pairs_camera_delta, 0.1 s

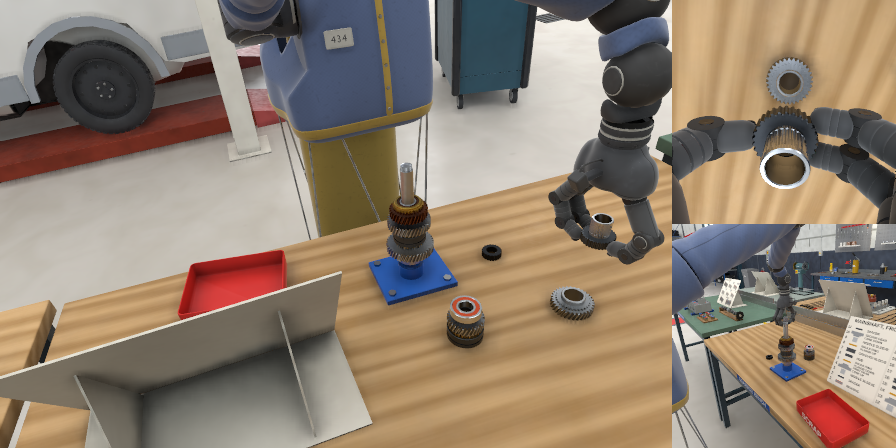R 407 30 716, 13 81 58, -39 -49 78, 37, tips 0 -31 159, 15 28 160, -15 28 161. Base. Camera 631, -13 -80 -58

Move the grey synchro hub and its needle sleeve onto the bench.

position x=-4 y=-2 z=+8 grip=-15 thumb thumb_x=+0 thumb_y=+12 thumb_z=-5 index index_x=+0 index_y=-8 index_z=-3 middle middle_x=+0 middle_y=-14 middle_z=-5 | base forward=+0 left=+0 turn_left=+0.0
